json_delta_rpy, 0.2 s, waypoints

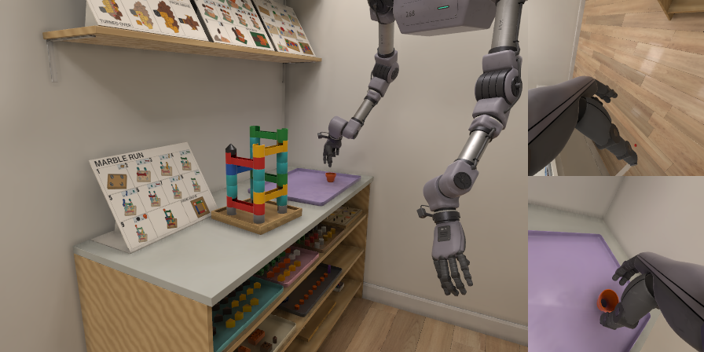R 1 -549 844, 1 0 -100, -48 -87 -1, 65, tips 15 7 124, 24 86 126, 5 86 125, -11 40 66, -27 38 59. L 323 352 746, -40 37 -84, -91 -28 31, 96, tips 15 12 123, 26 -105 124, 5 -106 125, -16 -106 122, -40 -102 103. Base. Camera 1189 841 1224, -49 -84 -24, -86 51 0

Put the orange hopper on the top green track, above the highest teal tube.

{"right": {"position": {"x": -21.2, "y": -8.4, "z": -10.0}, "rotation": {"roll": 0.0, "pitch": 0.0, "yaw": -2.5}, "grip": 0.68, "thumb": {"thumb_x": -0.5, "thumb_y": -0.3, "thumb_z": 0.0}, "index": {"index_x": 0.4, "index_y": 0.1, "index_z": 0.0}, "middle": {"middle_x": 0.0, "middle_y": 0.2, "middle_z": 0.0}, "ring": {"ring_x": -0.1, "ring_y": 0.0, "ring_z": 0.1}, "little": {"little_x": 0.4, "little_y": 0.0, "little_z": -1.0}}, "left": {"position": {"x": 0.4, "y": 0.2, "z": -0.9}, "rotation": {"roll": -0.4, "pitch": -0.4, "yaw": -0.2}}, "base": {"forward": 0.1, "left": 0.1, "turn_left": 0.0}}
